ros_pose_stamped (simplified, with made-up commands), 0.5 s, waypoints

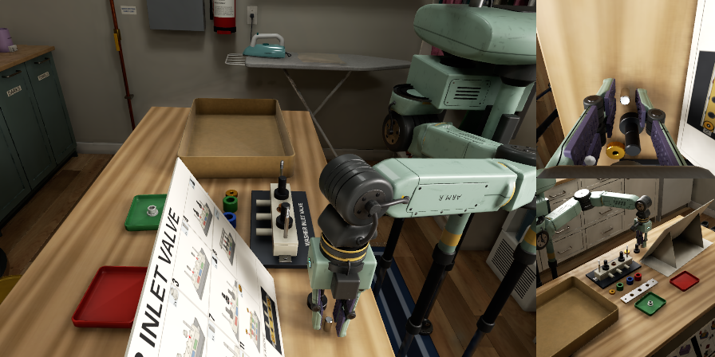R 514 492 910, 0 0 -100, 100 0 0, 24. Base. Camera 638 844 1383, -4 -85 -52, -100 2 4
pose: {position: {x: 0.5140, y: 0.4918, z: 0.9100}, orientation: {x: -0.706, y: -0.708, z: 0.000, w: 0.002}}
gripper: {position: 0.0242}
base: {forward: 0.0000, left: 0.0000, turn_left: 0.000}

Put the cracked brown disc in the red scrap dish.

pose: {position: {x: 0.5127, y: 0.4867, z: 0.9372}, orientation: {x: -0.706, y: -0.709, z: -0.001, w: 0.002}}
gripper: {position: 0.0292}
